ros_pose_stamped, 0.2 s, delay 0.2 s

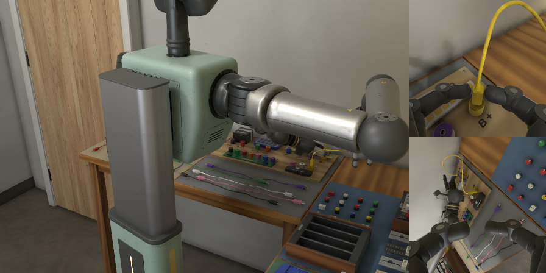R 484 -341 284, 55 44 -71, -48 -53 -70, 16, tips 0 -18 129, 23 99 132, 0 16 130, -23 102 129. L 767 -106 52, 76 -50 -41, -55 -84 0, 14, tips 0 17 129, 23 -95 136, 0 -15 130, -23 -95 136. Base. Camera -760 -872 849, 66 63 -40, 68 -73 -3
right_pose: {position: {x: 0.4839, y: -0.3413, z: 0.2844}, orientation: {x: -0.854, y: 0.353, z: -0.186, w: 0.334}}
right_gripper: {position: 0.0161}
right_thumb: {thumb_x: 0.0000, thumb_y: -0.0181, thumb_z: 0.1290}
right_index: {index_x: 0.0230, index_y: 0.0993, index_z: 0.1322}
right_middle: {middle_x: 0.0000, middle_y: 0.0157, middle_z: 0.1301}
right_ring: {ring_x: -0.0230, ring_y: 0.1022, ring_z: 0.1294}
left_pose: {position: {x: 0.7671, y: -0.1063, z: 0.0524}, orientation: {x: 0.805, y: -0.240, z: 0.520, w: 0.155}}
left_gripper: {position: 0.0136}
left_thumb: {thumb_x: 0.0000, thumb_y: 0.0165, thumb_z: 0.1288}
left_index: {index_x: 0.0230, index_y: -0.0948, index_z: 0.1358}
left_middle: {middle_x: 0.0000, middle_y: -0.0148, middle_z: 0.1305}
left_ring: {ring_x: -0.0230, ring_y: -0.0948, ring_z: 0.1358}
base: {forward: 0.0000, left: 0.0000, turn_left: 0.000}

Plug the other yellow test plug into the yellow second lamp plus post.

right_pose: {position: {x: 0.4840, y: -0.3413, z: 0.2842}, orientation: {x: -0.854, y: 0.353, z: -0.186, w: 0.334}}
right_gripper: {position: 0.0160}
right_thumb: {thumb_x: 0.0000, thumb_y: -0.0171, thumb_z: 0.1282}
right_index: {index_x: 0.0230, index_y: 0.1020, index_z: 0.1294}
right_middle: {middle_x: 0.0000, middle_y: 0.0158, middle_z: 0.1300}
right_ring: {ring_x: -0.0230, ring_y: 0.1020, ring_z: 0.1298}
left_pose: {position: {x: 0.7670, y: -0.1070, z: 0.0520}, orientation: {x: 0.805, y: -0.240, z: 0.520, w: 0.155}}
left_gripper: {position: 0.0095}
left_thumb: {thumb_x: 0.0000, thumb_y: 0.0133, thumb_z: 0.1288}
left_index: {index_x: 0.0230, index_y: -0.1018, index_z: 0.1298}
left_middle: {middle_x: 0.0000, middle_y: -0.0118, middle_z: 0.1304}
left_ring: {ring_x: -0.0230, ring_y: -0.1018, ring_z: 0.1298}
base: {forward: -0.0001, left: 0.0000, turn_left: 0.000}
